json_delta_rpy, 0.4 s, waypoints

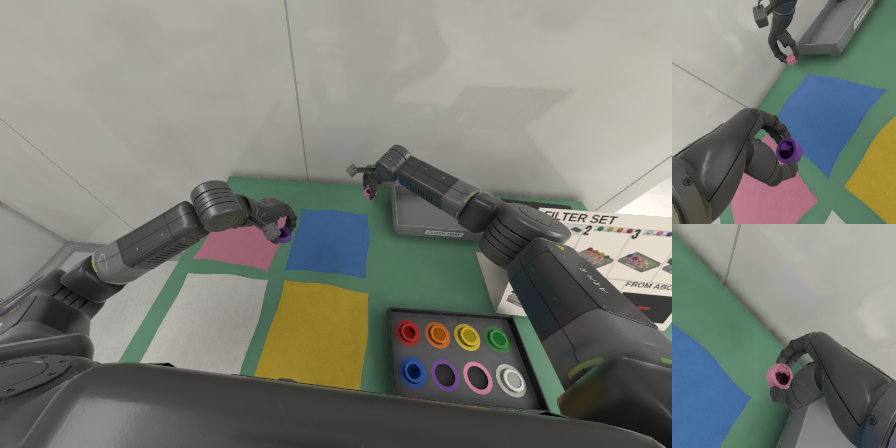R 646 -48 86, 1 0 -100, 97 23 1, 35, tips 15 20 124, 24 69 125, 6 71 125, -10 43 56, -22 42 51. L 402 188 142, 0 0 -100, -91 42 0, 35, tips 15 -21 124, 24 -71 125, 6 -71 125, -10 -43 55, -22 -42 51. Base. Head 6 52. Camera 69 10 633, 61 6 -79, 10 -99 0

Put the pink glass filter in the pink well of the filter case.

{"right": {"position": {"x": -150.5, "y": -56.8, "z": 11.8}, "rotation": {"roll": 0.1, "pitch": 0.4, "yaw": 10.6}, "grip": 0.21, "thumb": {"thumb_x": 1.1, "thumb_y": 15.2, "thumb_z": -3.0}, "index": {"index_x": -1.5, "index_y": -5.6, "index_z": -0.9}, "middle": {"middle_x": -0.1, "middle_y": -7.9, "middle_z": -2.1}, "ring": {"ring_x": -0.1, "ring_y": 0.5, "ring_z": -0.2}, "little": {"little_x": 0.7, "little_y": -0.7, "little_z": 0.6}}, "left": {"position": {"x": 0.0, "y": -1.6, "z": 0.7}, "rotation": {"roll": 0.1, "pitch": 0.0, "yaw": 0.0}, "grip": 0.21, "thumb": {"thumb_x": 0.8, "thumb_y": -14.2, "thumb_z": -2.9}, "index": {"index_x": -1.1, "index_y": 7.2, "index_z": -1.6}, "middle": {"middle_x": 0.1, "middle_y": 6.3, "middle_z": -2.0}, "ring": {"ring_x": -0.1, "ring_y": -0.2, "ring_z": -0.3}, "little": {"little_x": 0.7, "little_y": 0.9, "little_z": 0.9}}, "head": {"pan": 0.2, "tilt": -0.1}}
